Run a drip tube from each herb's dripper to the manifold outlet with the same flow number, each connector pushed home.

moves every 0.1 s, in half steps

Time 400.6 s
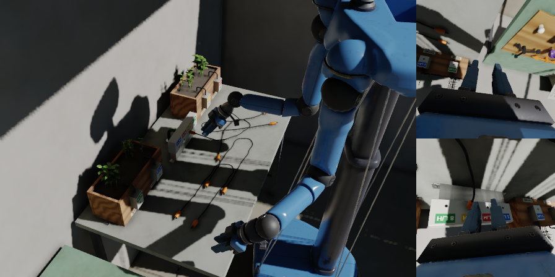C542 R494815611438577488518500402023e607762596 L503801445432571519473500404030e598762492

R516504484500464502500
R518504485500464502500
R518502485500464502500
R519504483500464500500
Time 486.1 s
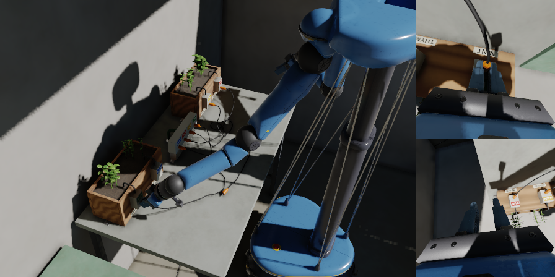C542 R596798724434570528461500408030e640762629 L432822510441576526461501408014e533744521

L464492514
L483496507499500504500
L503500497498500501500
L506500498
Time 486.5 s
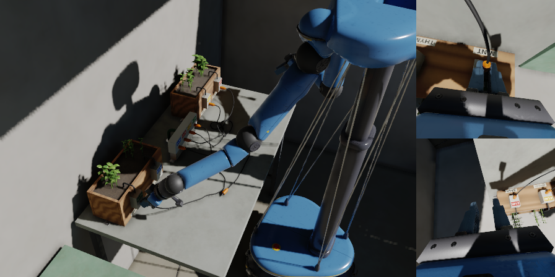C542 R595799725435570528460501408030e640762629 L432822510441577525461500408014e536746522

L505500503500500500500
L503500503
hold
L504500501500500500516
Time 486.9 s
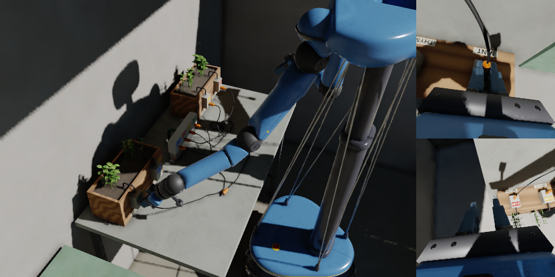C542 R595799725435570528461500408030e640762629 L432822510440576525461500408014e536746522

L504500501
hold
hold
hold
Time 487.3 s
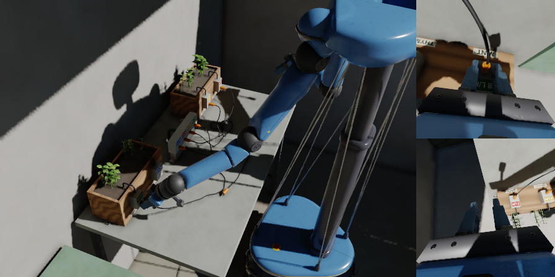C542 R595799725435570528461500408030e640762629 L433822509440577524462499408030e537746522

hold
hold
hold
hold
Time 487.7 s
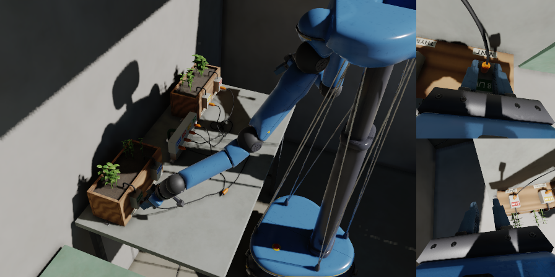C542 R595799725435570528461500408030e640762629 L433822509441577524462500408030e537746522

hold
L501498502
hold
hold
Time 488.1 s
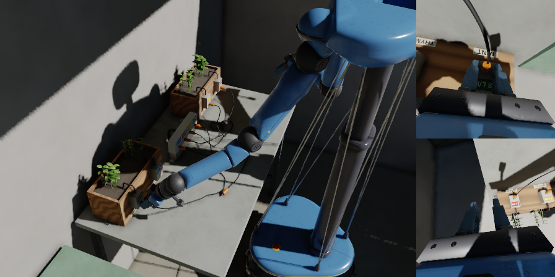C542 R595799725435570528461500408030e640762629 L433822509440577524462499408030e537747522

hold
L505492497502502499494
L517482493502500499500
L537470492501494502500
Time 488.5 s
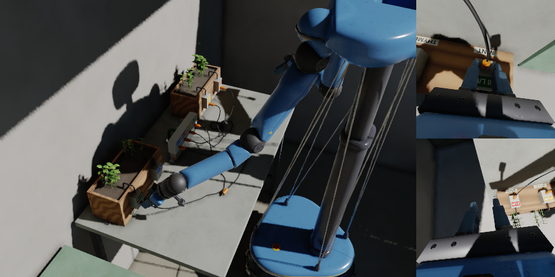C542 R595799725435570528461500408030e640762629 L435819509440576525462500408024e539748522

L557462495501488502500
L572468506501480504500
L579478518501470504500
L581490532501466504500
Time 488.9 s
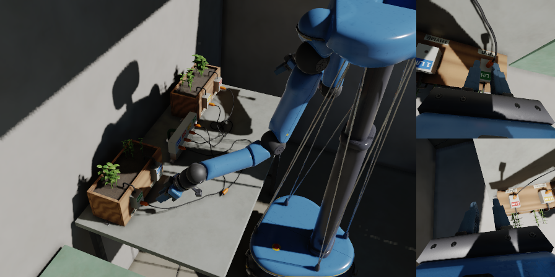C542 R595799725435570528461500408030e640762629 L451813511435575514479500402024e560758531

L583496538501464504500
L581500539501462504500
L581500539499462504500
L578502537498466501500
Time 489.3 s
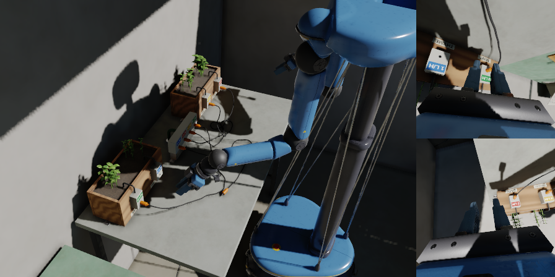C542 R595799725435570528461500408030e640762629 L470813519432574494508499400024e584762541

L575502534499468498500
L566502530498468494500
L561502525496466491500
L560502523494466491500
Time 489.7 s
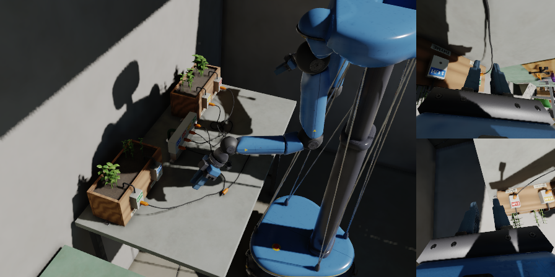C542 R595799725435570528461500408030e640762629 L484813526440576476532495405024e598761541

L565502526495466495500
L572502530498466499500
L580502535501466502500
L585504540503466503500
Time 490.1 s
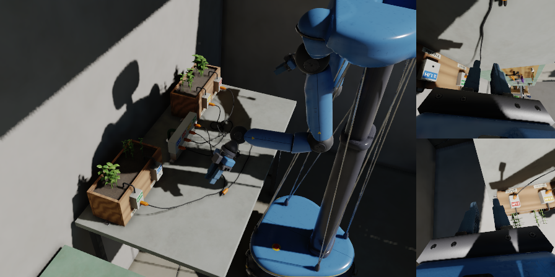C542 R595799725435570528461500408030e640762629 L501814533448576460555494417024e607759535

L585512540507468504500
L578520535509472502500
L563524529508478500500
L542522520506486500500
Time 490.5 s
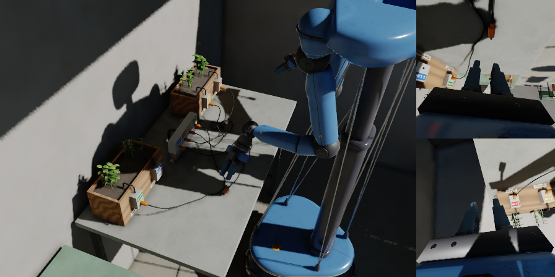C542 R595799725435570528461500408030e640762629 L517817540455577455570499429024e610757525

L526516512504492499500
L512508507
L503502503
hold
hold
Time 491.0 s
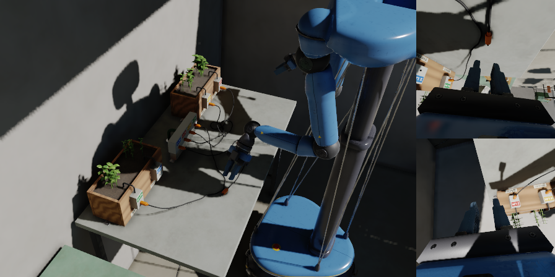C542 R595799725435570528461500408030e640762629 L519819541456577454572500430024e609757523

L502512506502496499500
L505530511502492499500
L510548516500488500500
L511558520500486500500
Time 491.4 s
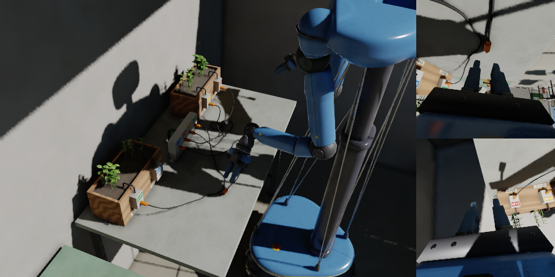C542 R595799725435570528461500408030e640762629 L520825543459578452576500435024e606758524

L508560514500488500500
L502554506502492499500
L495542495
L490528484
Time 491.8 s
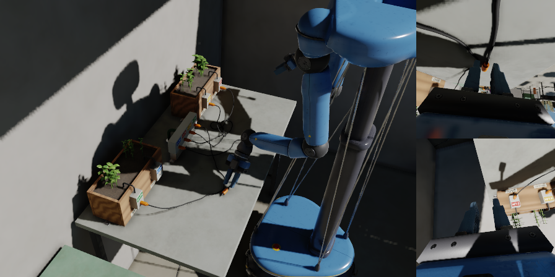C542 R595799725435570528461500408030e640762629 L521837545462578450580500440024e600760528

L486514477
L483502476
L486502479
L490502486
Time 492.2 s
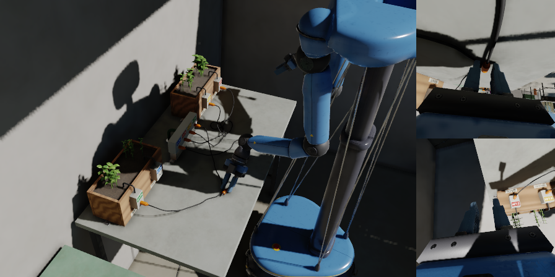C542 R595799725435570528461500408030e640762629 L518838541462578451580501439024e601760530

hold
hold
hold
L499502496498500499476
hold
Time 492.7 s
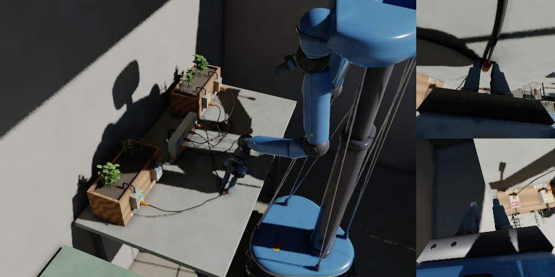C542 R595799725435570528461500408030e640762629 L517838540462578451579500439024e601760530

hold
hold
hold
hold
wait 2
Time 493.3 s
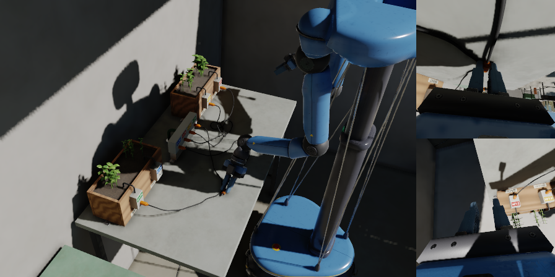C542 R595799725435570528461500408030e640762629 L517838540462578450579500439014e601760530

L498490501
L496476501500504500500
L490456503499512502500
L486442504497522503500
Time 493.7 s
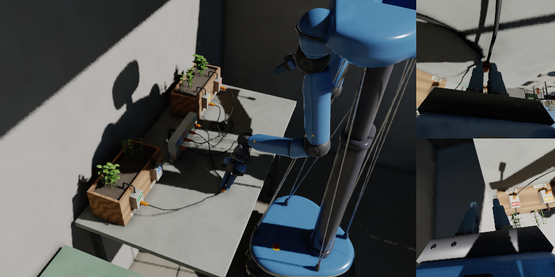C542 R595799725435570528461500408030e640762629 L516833540460578452577500436014e603759529

L481440505497530503500
L473442507497534503500
L464450512495536503500
L454460514495536503500
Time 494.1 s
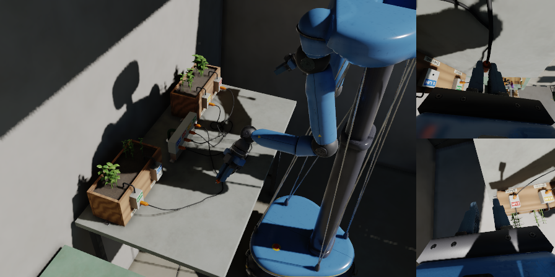C542 R595799725435570528461500408030e640762629 L510821542447575461558499419014e609758527

L446472516497536503500
L443480517501536502500
L445486519502538501500
L447488518501538502500
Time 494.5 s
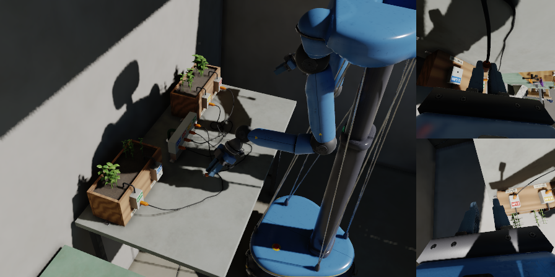C542 R595799725435570528461500408030e640762629 L498816546437575477533499406014e609758532

L445488519500536500500
L444490517502536499500
L443488517502538499500
L443488517499538498500
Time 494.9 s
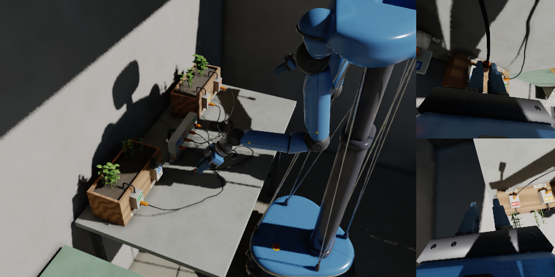C542 R595799725435570528461500408030e640762629 L485813550433574496506501400014e602760538

L445490519499536496500
L447494518499536496500
L446500516499538496500
L448504516499536496500
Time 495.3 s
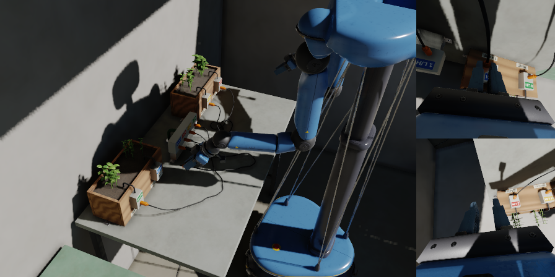C542 R595799725435570528461500408030e640762629 L473812554437576514478500403014e589762541

L452510513499528496500
L459514509499522496500
L470510506
L482506503500504500500
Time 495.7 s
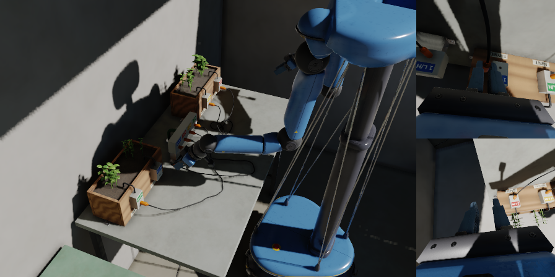C542 R595799725435570528461500408030e640762629 L463815556442578524462501407014e577762541

L494504502500502500500
hold
hold
hold
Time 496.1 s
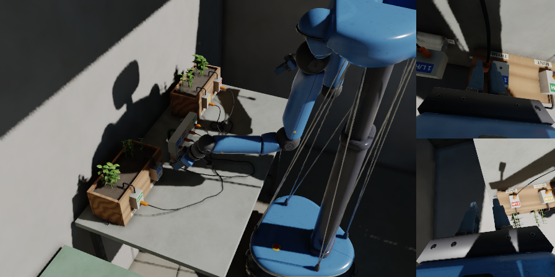C542 R595799725435570528461500408030e640762629 L463815556442578525461501408014e576762541

hold
hold
L494504493
L488508485
L481514476
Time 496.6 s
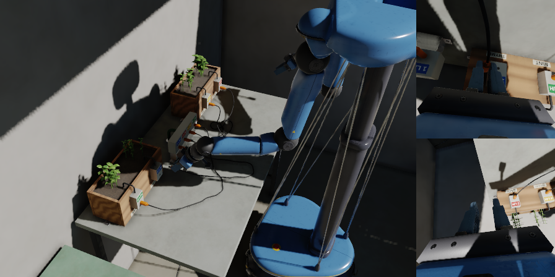C542 R595799725435570528461500408030e640762629 L461817554442578525461500408014e574762541

L475520469
L473520468498500501500
L473518470
L476512481
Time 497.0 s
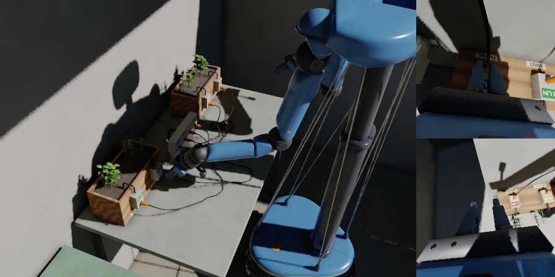C542 R595799725435570528461500408030e640762629 L455821547442578524461500408014e568761539

L480506495
L482502503
L485498506
L485498506
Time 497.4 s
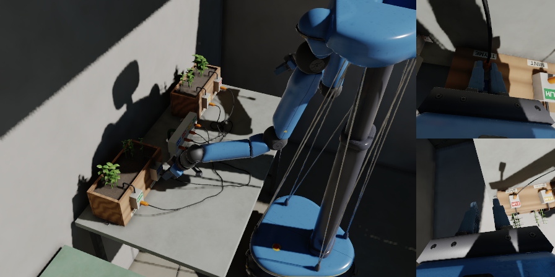C542 R595799725435570528461500408030e640762629 L451822548443578524461500408014e563760539

L483498507501500502500
L481496507501500504500
L479496508
hold
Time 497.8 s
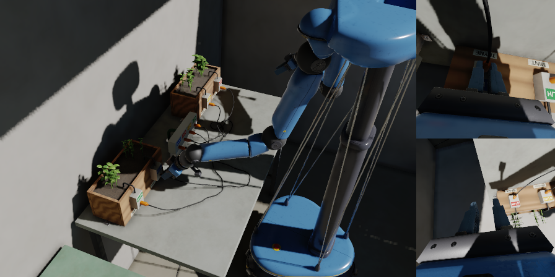C542 R595799725435570528461500408030e640762629 L450822548443578524461500408014e562759539

hold
hold
hold
L475496509502500506500
L468494513504500507500
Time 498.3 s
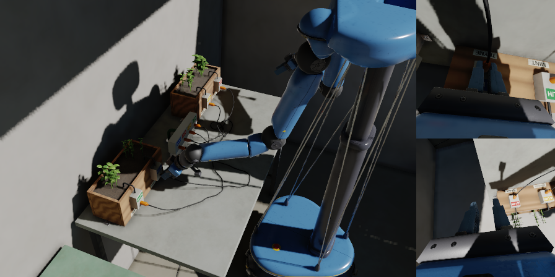C542 R595799725435570528461500408030e640762629 L450822548443578524461500408014e561759539

L460492515504500509500
L455490516503500512500
hold
hold
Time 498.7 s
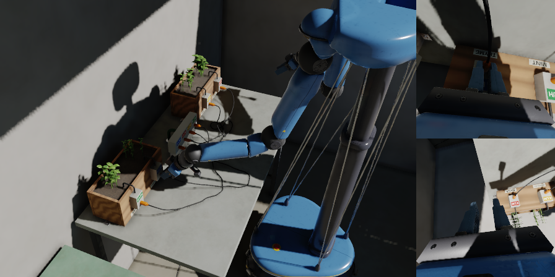C542 R596798724434570528461500408030e640762629 L449822548443578525461500408014e560759539

hold
hold
L460490515
L458490515
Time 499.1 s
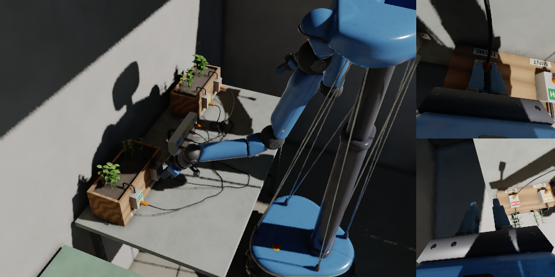C542 R596798724434570528461500408030e640762629 L449822549443578525461500408014e559759539

L457490516
L460490515
L481494505502500506500
L501498498501500502500
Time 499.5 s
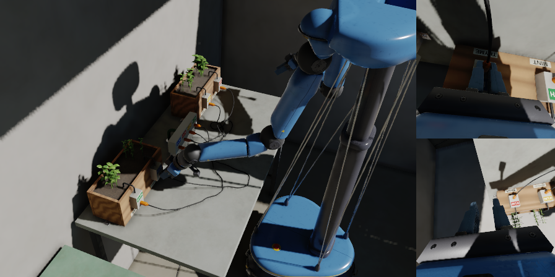C542 R596798724435570528461501408030e640762629 L449822549443578524461500408014e560759539

L504498499
L504498501
hold
hold
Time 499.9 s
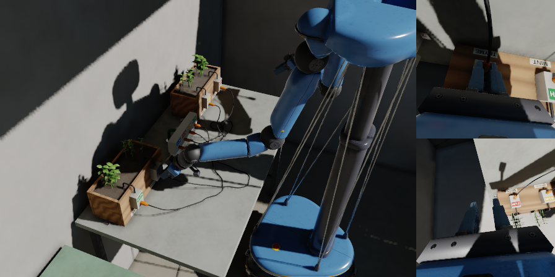C542 R595799725435570528461500408030e640762629 L449822549442578524461500408014e561759539

L502500499500500500516
hold
hold
hold
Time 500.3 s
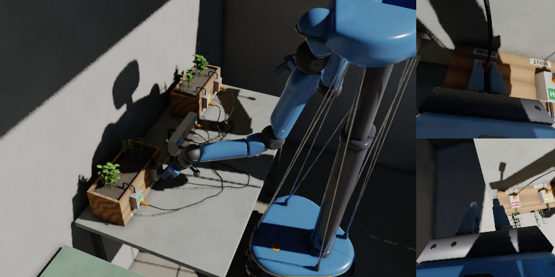C542 R595799725435570528461500408030e640762629 L449822548442578524461500408021e561759539

L504498499
hold
hold
hold
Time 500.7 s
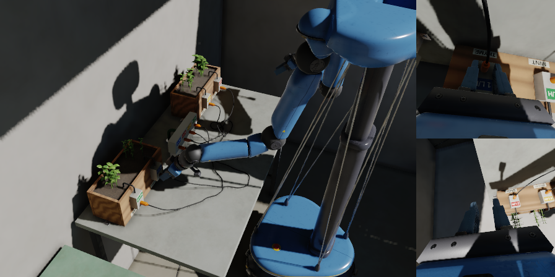C542 R595799725435570528461500408030e640762629 L450822548442578524461500408030e562759539

L506494498
L515484494
L527470487
L540456481501500502500
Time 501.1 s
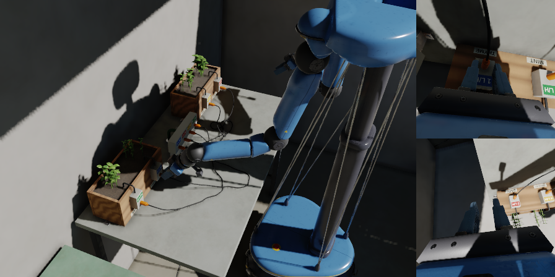C542 R595799725435570528461500408030e640762629 L453818547442578524461500408030e566760539

L553450475502500506500
L560448476504500507500
L556450477504500509500
L550458478503500510500
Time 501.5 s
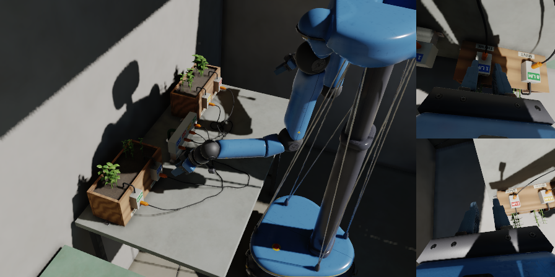C542 R595799725435570528461500408030e640762629 L465807541438574526461500408030e580762540

L543468482502500508500
L534474487503500505500
L520484490
L511492495
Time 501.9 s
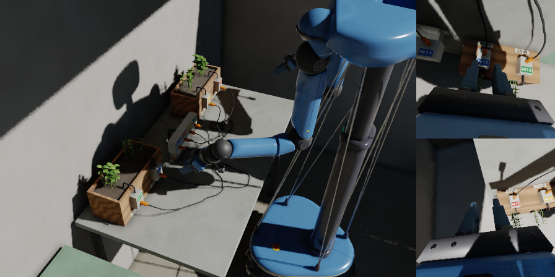C542 R595799725435570528461500408030e640762629 L473801538435571527461500408030e588762542

hold
L502500499
hold
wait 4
L502500499
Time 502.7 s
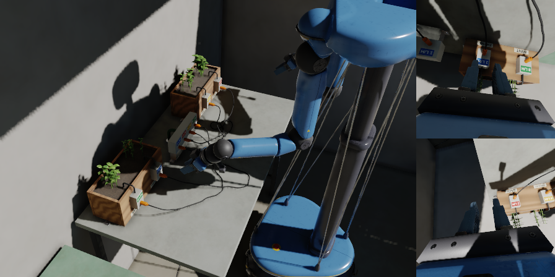C542 R595799725435570528461500408030e640762629 L473801538435571527461500408030e589762542

hold
hold
hold
hold
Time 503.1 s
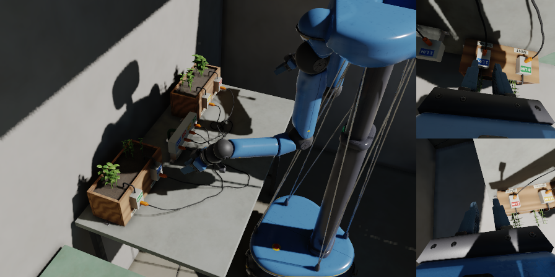C542 R595799725435570528461500408030e640762629 L474801538435571527461500408030e589762542

hold
hold
hold
hold
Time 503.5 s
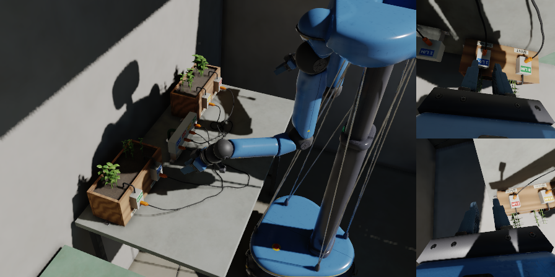C542 R595799725435570528461500408030e640762629 L474801538435571527461500408030e589762542

done
